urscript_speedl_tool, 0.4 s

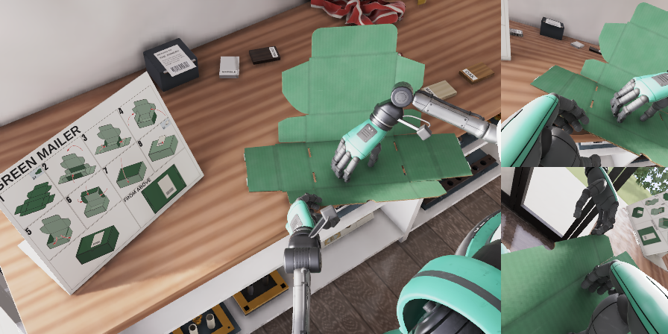R 261 1058 830, -1 100 0, -83 -1 -55, 68, tips 15 2 124, 20 84 125, 4 86 125, -13 90 121, -27 92 108. L 165 1026 689, 66 57 49, 61 -3 -79, 45, tips 15 -16 124, 21 -78 126, 4 -74 124, -13 -78 121, -28 -83 109. Base. Camera 1924, -1 78 62, 100 1 0

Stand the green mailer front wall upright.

speedl(in_tool([0.000, 0.000, 0.000, 0.00, 0.00, 0.00]), a=5) # right
rq_move(74) # right
set_thumb([0.000, 0.000, 0.000]) # right
set_index([0.002, 0.004, 0.000]) # right
set_middle([0.000, 0.000, 0.000]) # right
set_ring([0.000, 0.000, 0.000]) # right
set_little([0.000, 0.000, 0.000]) # right
speedl(in_tool([0.044, -0.014, 0.062, 0.12, 0.10, -0.08]), a=5) # left
rq_move(216) # left
set_thumb([0.002, -0.057, -0.014]) # left
set_index([0.000, 0.030, -0.006]) # left
set_middle([0.000, 0.016, -0.004]) # left
set_ring([0.001, 0.018, 0.000]) # left
set_little([0.002, 0.033, 0.000]) # left
set_base([0.000, 0.000, 0.000])
